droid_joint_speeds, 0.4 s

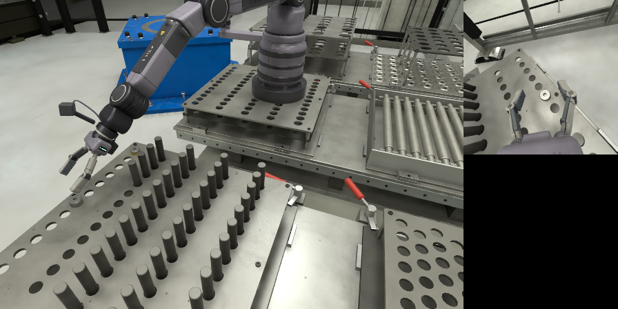R joints 18 86 41 -84 6 -91, 718 -250 158, 72 -34 -61, -43 -90 0, 61. Camera 982 222 546, -73 -31 -61, -39 92 -1

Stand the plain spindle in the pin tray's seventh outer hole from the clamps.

[0.00, -0.43, 0.49, -0.59, 0.01, 0.60, 0.18]
